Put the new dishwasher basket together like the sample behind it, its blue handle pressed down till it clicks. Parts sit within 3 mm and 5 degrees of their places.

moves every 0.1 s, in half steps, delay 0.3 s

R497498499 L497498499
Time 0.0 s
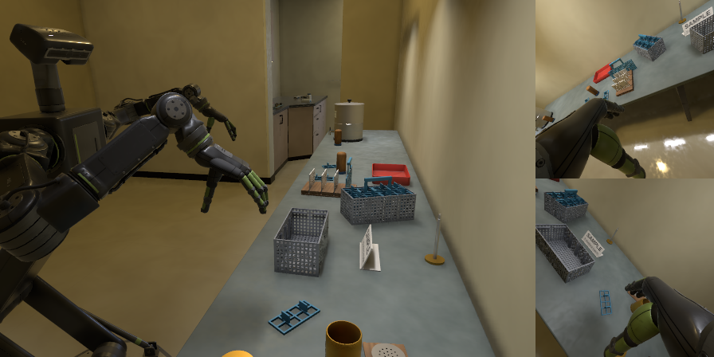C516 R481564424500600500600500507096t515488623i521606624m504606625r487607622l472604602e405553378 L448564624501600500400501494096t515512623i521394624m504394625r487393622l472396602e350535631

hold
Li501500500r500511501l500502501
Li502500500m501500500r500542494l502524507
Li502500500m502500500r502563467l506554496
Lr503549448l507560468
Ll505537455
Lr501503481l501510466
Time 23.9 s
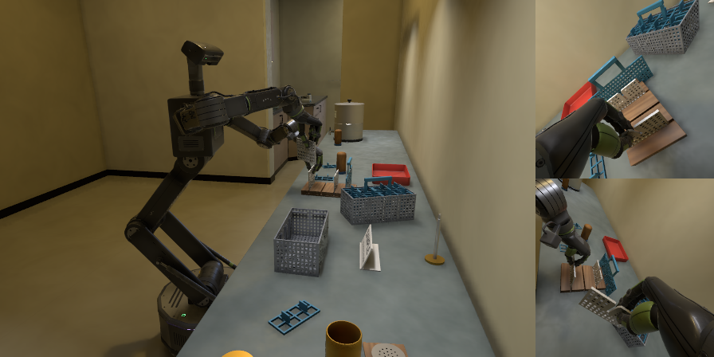C516 R537565581506600504585493551000t515539624i524553626m506554625r490542556l478542551e458525515 L549605643500600501405500531000t515463624i524449625m505449625r491460559l479460554e495583717

R500496507498462501500 L500412504498514501500r499499499l500499499
R500496507498464501500 L499418505497524499500
R498496508498464501500 L498442508496532498500
R498498508498462501500e521500511 L499462510497536499500r500498499l500499499
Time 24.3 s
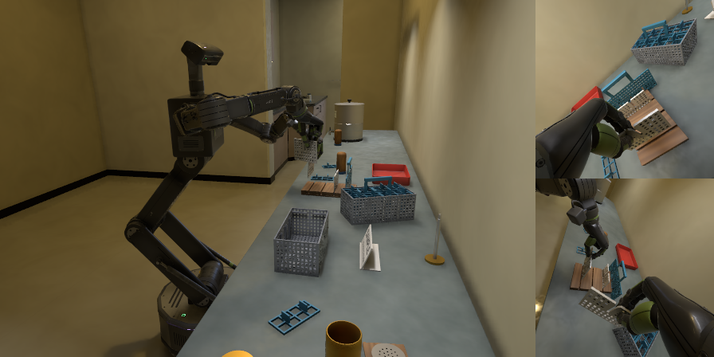C516 R537565582505600504574494566000t515539624i524553626m506554625r490542556l478542551e459526515 L549592643500600500406500533000t515463624i524449625m505448625r491459557l479460552e499576716

R500498507500462500500 L499466510497538499500
R500496507500462500500 L499466510496538498500
R499498505498462501500 L499468510496536498500
R498496508498462501500 L499468510496538498500
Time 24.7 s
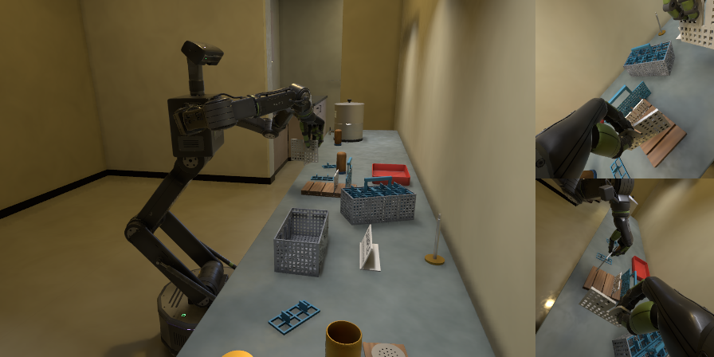C516 R537565583502600504550495587000t515539624i524553626m506554625r490542556l478542551e464527517 L549578644501600499417501556000t515463624i524449625m505448625r490457556l478459551e501570719

R498498508500462500500 L498468508496538498500
R499498505500468500500 L498468508496538498500
R499496505500478500500 L498466508496538498500
R498496504500486500500 L498470508496532498500
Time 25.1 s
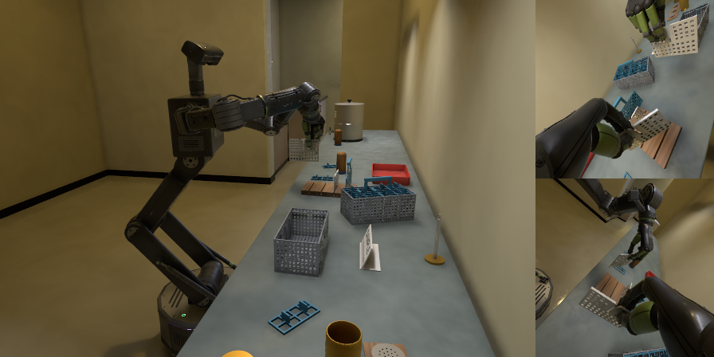C516 R537565584501600504526496596000t515539624i524553626m506554625r490542556l478542551e470528521 L549572645502600497434504575000t515463624i524449625m505448625r490457556l478458551e502566722

L499480505497522499500
L498488504497512499500
L497492502499506498500
hold
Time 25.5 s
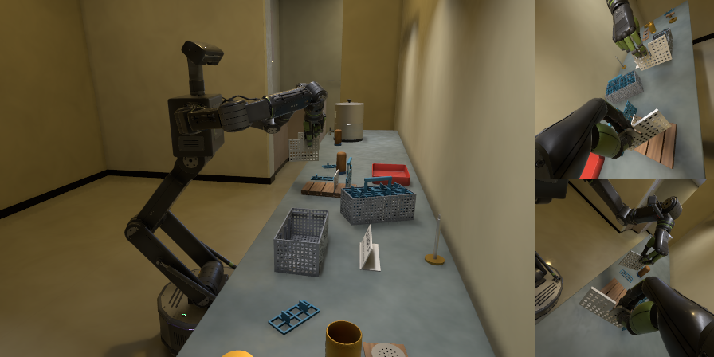C516 R537564585500600505507495600000t515539624i524553626m506554625r490542556l478542551e474529524 L549566647503600494459506591000t515463624i524449625m505448625r490457556l478458551e503563722

L498498501
hold
hold
Li497509496
B500496499
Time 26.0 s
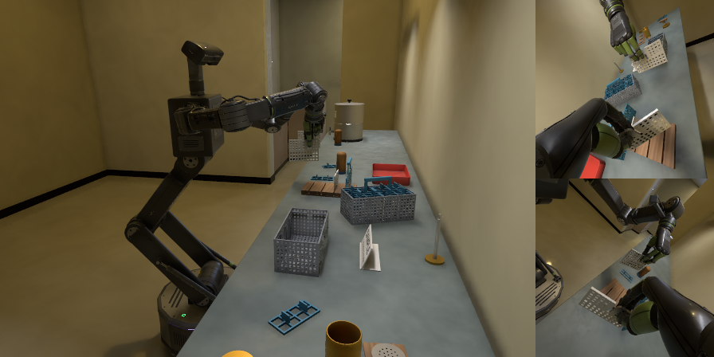C516 R537564585500600505507495600000t515539624i524553626m506554625r490542556l478542551e474529524 L549565647503600493462507592000t515463624i524449625m505448625r490457556l478458551e503562721

B500490497
B501482495
B501474494
B501467492
B501462490
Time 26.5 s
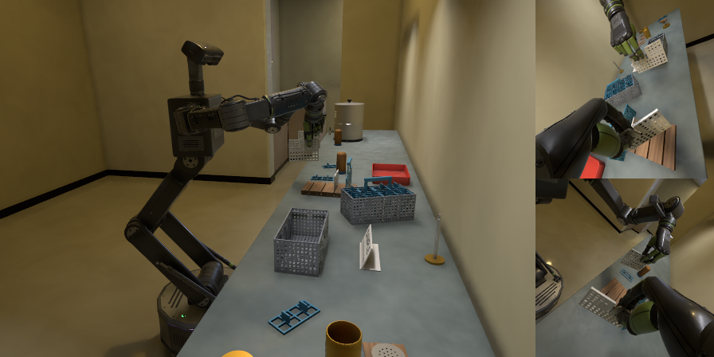C516 R537564584500600504508496600000t515539624i524553626m506554625r490542556l478542551e473529522 L549565646503600493463507592000t515463624i523449625m505448625r490457556l478458551e503562719

B501456489
B501451488
B501447486
B501443485
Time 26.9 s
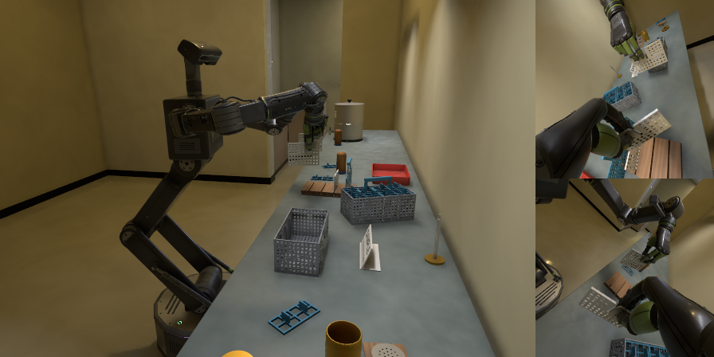C516 R535564566500600505510495599000t515539624i524553626m506554625r490542556l478542551e470529507 L549565628503600493465507593000t515463624i523449625m505448625r490457556l478458551e505562703

Ri498491496r500501500 B502440485
Lt501485494i498508497 B502438484
B501437483
L498498501 B501437484
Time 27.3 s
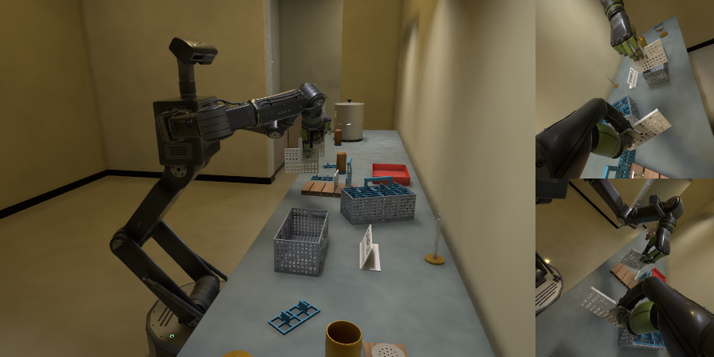C516 R531564539500600505514495599000t515539624i524553626m506554625r490542556l478542551e463529482 L547565600502600493469507595000t515463624i523449625m505448625r490457556l478458551e506562677

B502438484
B502440485
B501442485
B501445486
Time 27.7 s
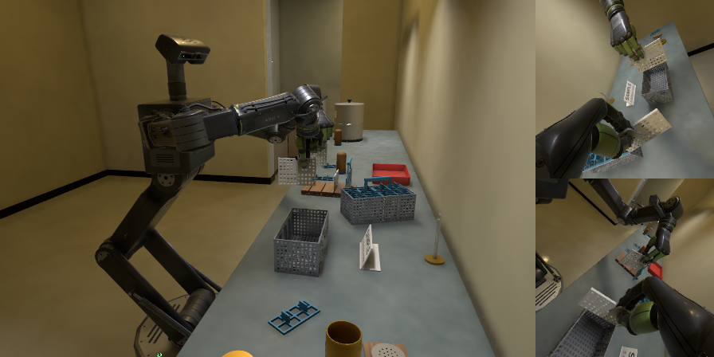C516 R524565505500600505519495598000t514539624i524553625m506554625r490543556l478542551e454529452 L543565565502600493474507596000t515462624i523449626m505448625r490457556l478458551e506562645

B501450487
B501455489
B501460490
B501467491
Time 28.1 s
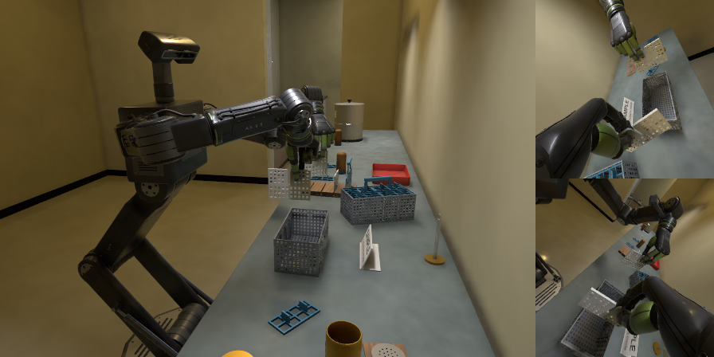C516 R517565475500600505524495597000t514539624i524553625m506554625r490543556l478542551e444529425 L538565534502600493478507597000t515462624i523449626m505448625r490457556l478458551e505562615

B501473493
B501480495
B501487497
hold
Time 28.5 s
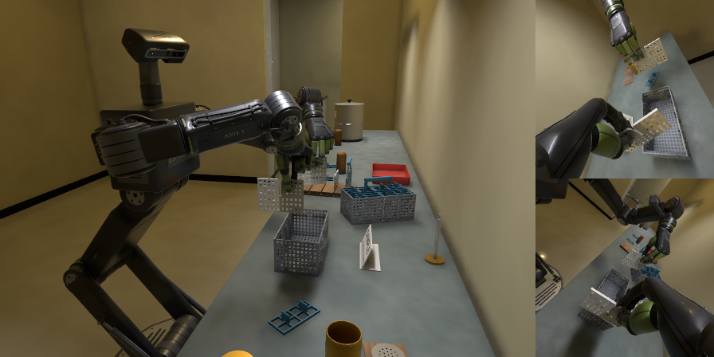C516 R510565454501600505527495596000t514539624i524553625m506554625r490543556l478542551e436529407 L534565512502600493481507598000t515462624i523449626m505448625r490457556l478458551e503563595

hold
hold
hold
hold
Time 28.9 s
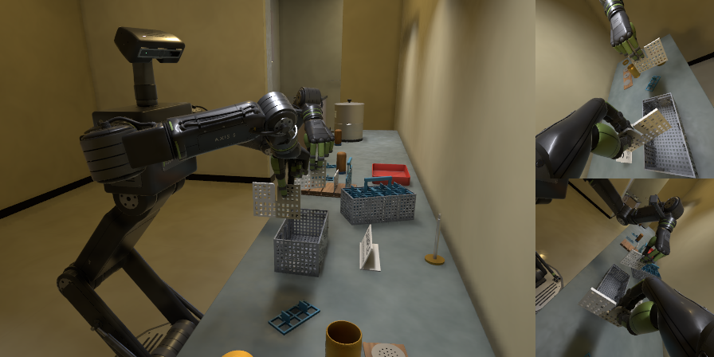C516 R508565447501600505528495596000t514539624i524553625m506554625r490543556l478542551e434529400 L533565505502600493482507598000t515462624i523449626m505448625r490457556l478458551e503563588

hold
hold
Lt501486495m500507496
hold
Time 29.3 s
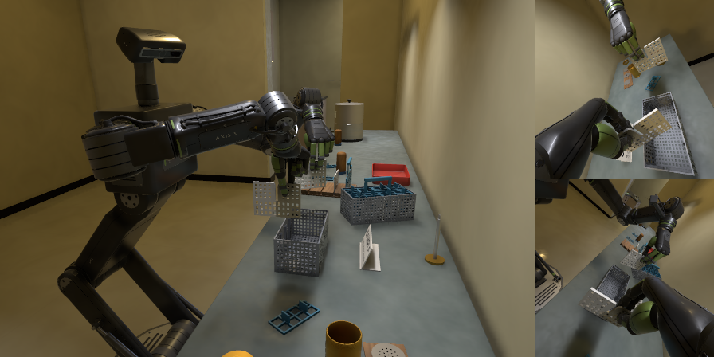C516 R509564448501600505528495596000t514539624i524553625m506554625r490543556l478542551e434529400 L533565506501600493482507598000t515462624i523449626m505448625r490457556l478458551e503562588

hold
L497516499499512498500
L495534496498526497500
L494544494497534495500
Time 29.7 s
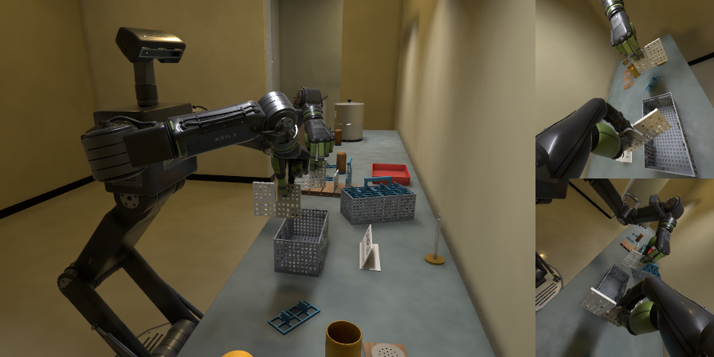C516 R509564447501600505528495596000t514539624i524553625m506554625r490543556l478542551e434529400 L533565505501600493482507598000t515463624i523449626m505449625r490457556l478458551e503562588

L494546494497536495500
L494548494499536494500
L494546494499536494500
L495534496497528495500
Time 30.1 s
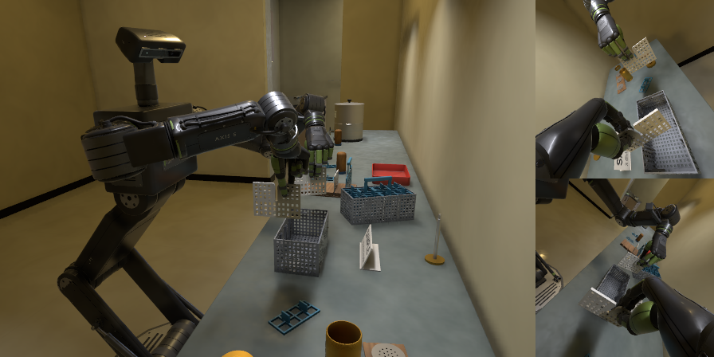C516 R508564447501600505528495596000t514539624i524553625m506554625r490543556l478542551e434529400 L532571504503600492499508600000t515463624i523449626m505449625r490457556l478458550e502566587

L496522498498518497500
L498510501
L499502503500502500500
hold
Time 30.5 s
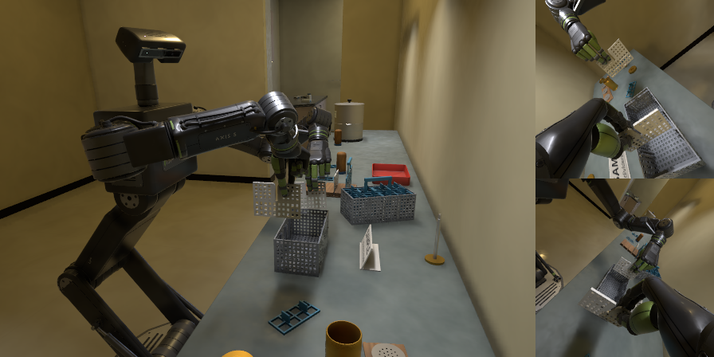C516 R509564447501600505528495596000t514539624i524553625m506554625r490543556l478542551e434529400 L532581502505599490524509597000t515463624i523449626m505449625r490457556l478458550e500570585

hold
L495500503
L494504506499500498500
L496510505
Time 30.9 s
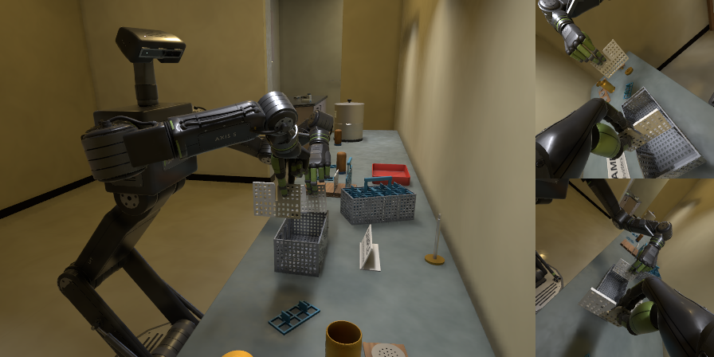C516 R508564447501600505528495596000t514539624i524553625m506554625r490543556l478542551e434529400 L532583502505599489528509596000t515463624i523449626m505449625r490457556l478458550e500570584

L498514504
L493510504
L489504504
L495504503501500506500
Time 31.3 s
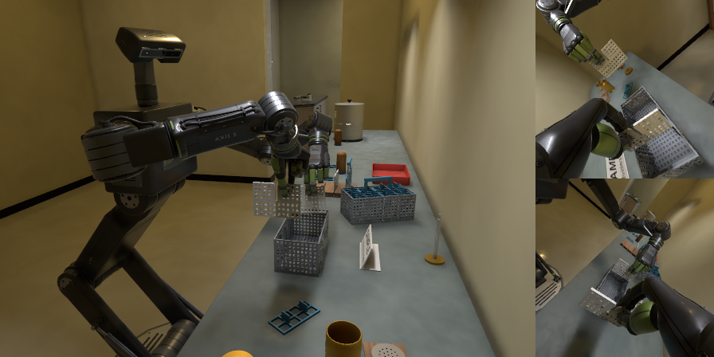C516 R508564447501600505528495596000t514539624i524553625m506554625r490543556l478542551e434529400 L531584503505599489528509596000t515463624i523449626m505449625r490457556l478458550e500571585

L504508500503500512500
L508512498503502512500
Ri498492497m500492496 L504512500502502508500
L501512502502500503500
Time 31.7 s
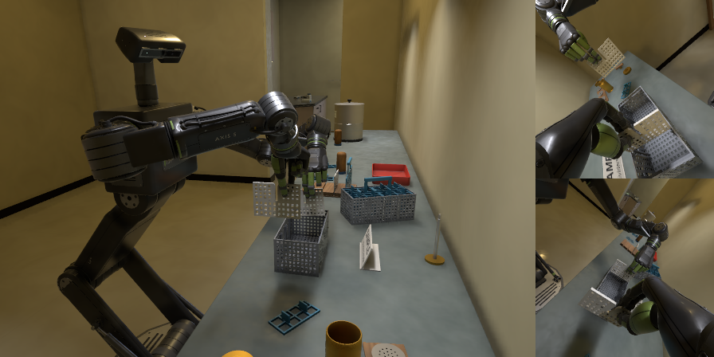C516 R508564447501600505528495596000t514539624i524553625m506554625r490543556l478542551e434529400 L530586503504599490527509596000t515463624i523449626m505449625r490457556l478458550e499573586

L499512503
L499514503
L499512503
L498508501
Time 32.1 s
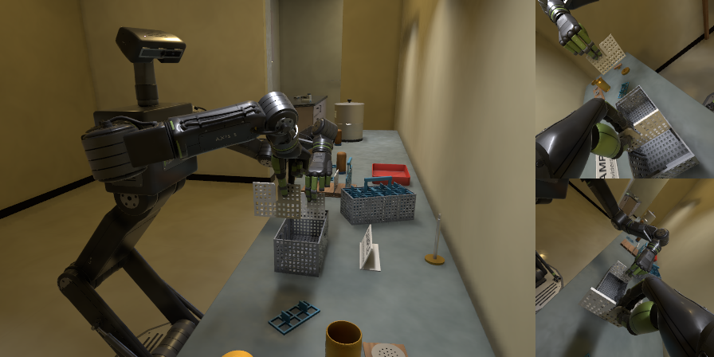C516 R509565447501600505528495596000t515539624i524553625m506554625r490543556l478542551e434529400 L531589503497600492528509596000t515463624i523449626m505449625r490457556l478458550e499573583

hold
L497498502
hold
L499500503
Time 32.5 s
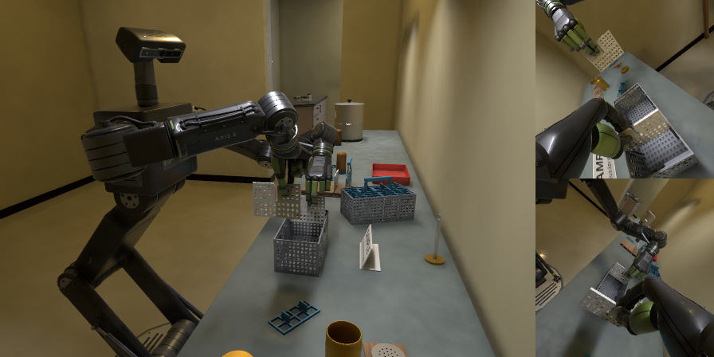C516 R508564447501600505528495596000t515539624i524553625m506554625r490543556l478542551e434529400 L532592503497600492527509596000t515463624i523449626m505449625r490457556l478458550e499574583

L500518504497498502500
L502538503496498505500
L502552503
L498558501
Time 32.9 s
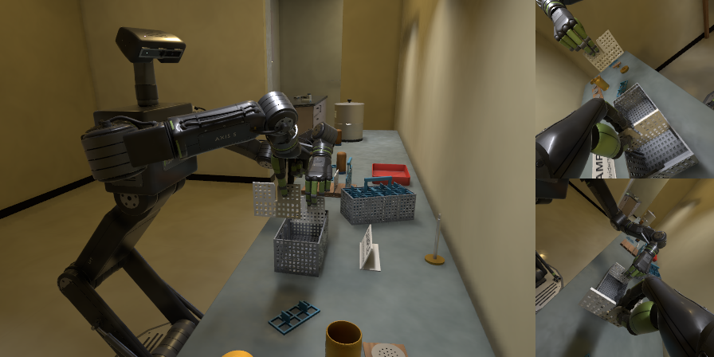C516 R508564447501600505528495596000t515539624i524553625m506554625r490543556l478542551e434529400 L531592503497600492527509596000t515463624i523449626m505449625r490457556l478458550e499574584

L497552502
L497536502
L499520503
L499508503
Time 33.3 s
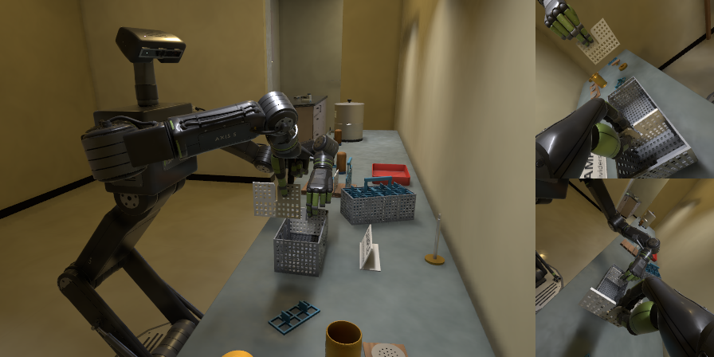C516 R509564447501600505528495596000t515539624i524553625m506554625r490543556l478542551e434529400 L532603503495599490526511596000t515463624i523449626m505449625r490457556l478458550e496579584

hold
hold
hold
Lt500493498i499505498m500503498
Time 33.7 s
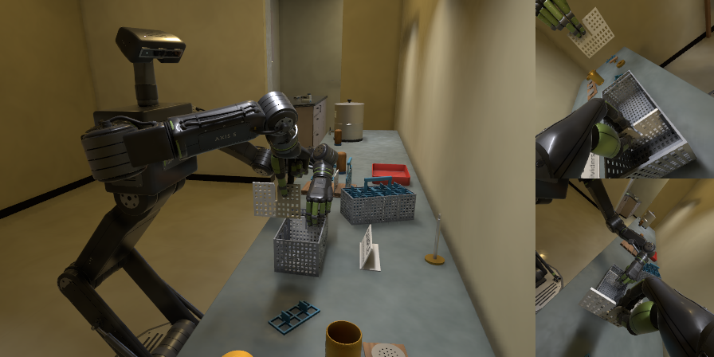C516 R508564447501600505528495596000t515539624i524553625m506554625r490543556l478542551e434529400 L532609503495599490526511596000t515463624i523449626m505449625r490457556l478458550e495581584

L498500504t501500500i500501500m500501500
Lt500502500i500498500m500498500
Lt500504500i500496500m500496500
L498496501t500510500i500487500m500487500r500501502l500501501
L498492501t500510500i500485500m500487500r500504504l501502505
L498480501t500505500i500490499r500501505l500501504
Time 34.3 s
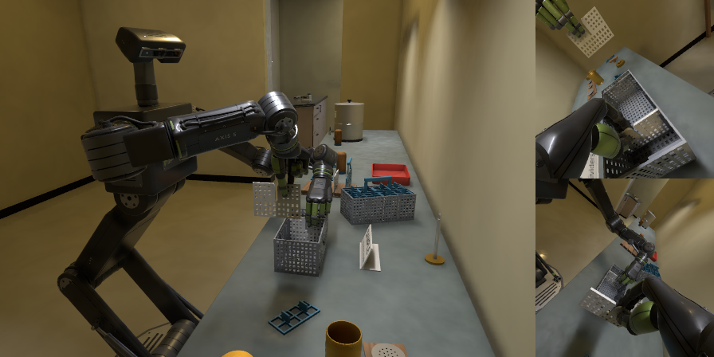C516 R508564447501600505528495596000t515539624i524553625m506554625r490543556l478542551e434529400 L532609503495599490526511596002t515464624i523448626m506447625r490457556l478458550e494581584

R501500506 L498466501r500501503l501502504
R514516531498500497500 L499450503m501499500r500499504l500501504
R528532560499502494500 L499440503l501501504
R535538575499502494500 L497454511500498500500i500501500r500499503l500499503
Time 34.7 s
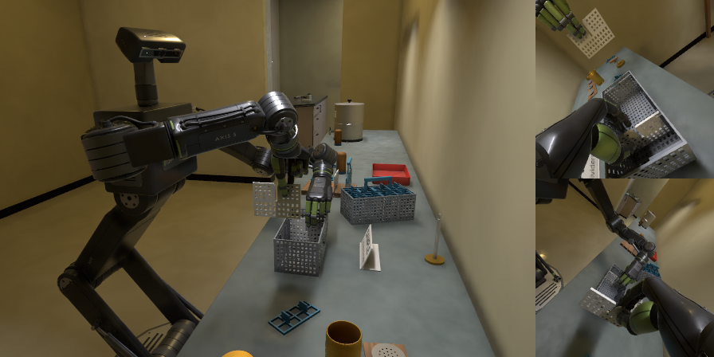C516 R509564447501600505528495596000t515539624i524553625m506554625r490543556l478542551e434529400 L532608503495599490526511596025t515474624i523434625m506434625r490460560l478460554e495581584

R535540575498502492500e539508523 L492474526502496499500r500500502l500500502
R533540576498502492500e541506527 L483470557504492500500l500500501
R533538571498502492500e543508530 L474456583506486499500r500501501
R527532561499500494500 L472450593508484498500e485484585
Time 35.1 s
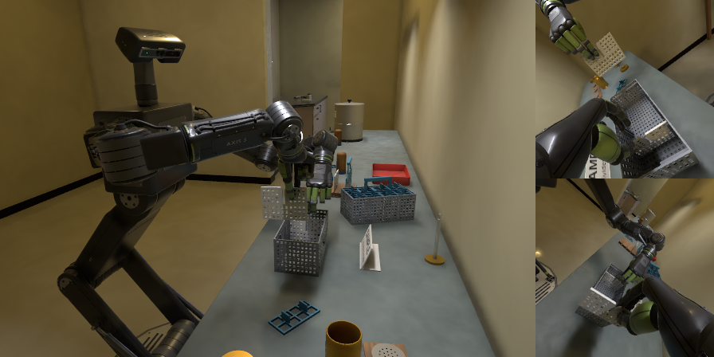C516 R514571457504600504528495596000t515539624i524553625m506554625r490543556l478542551e439531403 L532597504495599490526511596025t515473624i523433625m507433625r490459564l479461559e497577585

R520524546499500494500 L473450595508484498500r500501501
R510512524 L472450593508484498500
R501504506 L471452589508486498500
Rt503515494 L477462567506490499500
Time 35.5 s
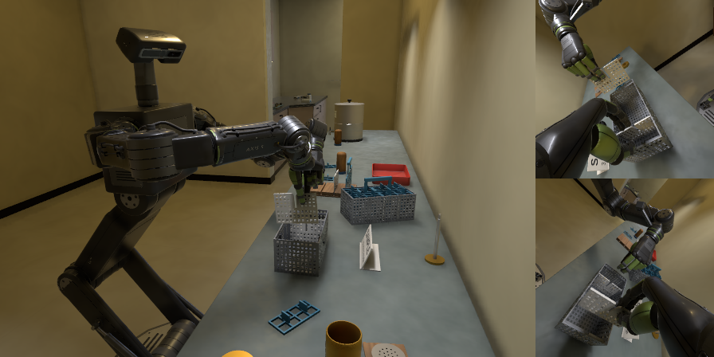C516 R522580472509600502529496596000t515539624i524553625m506554625r490543556l478542551e448533409 L527590519498600494517506598025t515473624i523434625m507433625r490459565l478461560e495575600

L484474544504492500500
L493488520
L499494505
hold
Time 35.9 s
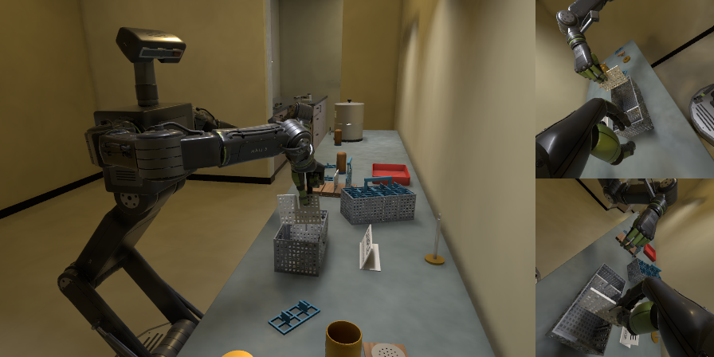C516 R523581476510599502529495596000t515539624i524553625m506554625r490543556l478542551e450533411 L522580538501600498506502600025t515473624i523434625m507433625r490460566l479461560e489571615

hold
hold
hold
L497498499
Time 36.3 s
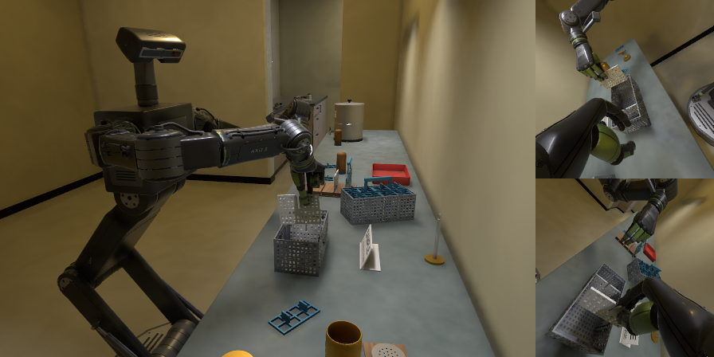C516 R523581476510599502529495596000t515539624i524553625m506553625r490543556l478542551e450533411 L521579541500600500505500600025t515473624i523434625m507433625r490460566l479461560e489570617

R498496497 L496498498
hold
R497498499
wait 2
R500510507501498502500
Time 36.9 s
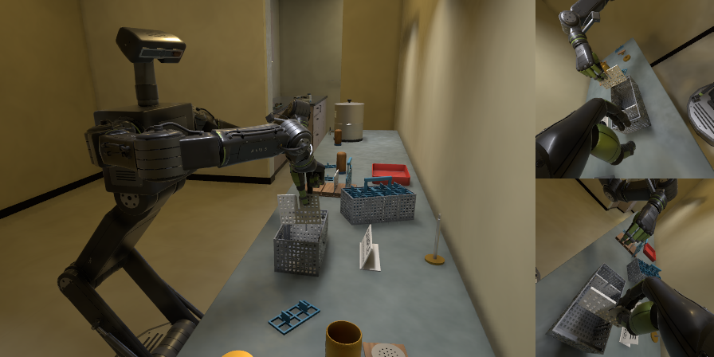C516 R523581475510599502529495596000t515539624i524553625m506553625r490543556l478542551e450533411 L521579541500600500505500600025t515473624i523434625m507433625r490460566l479461560e489570617

R502520511500496504500
R501518509499496503500
R499514503
R497514499
R495514499
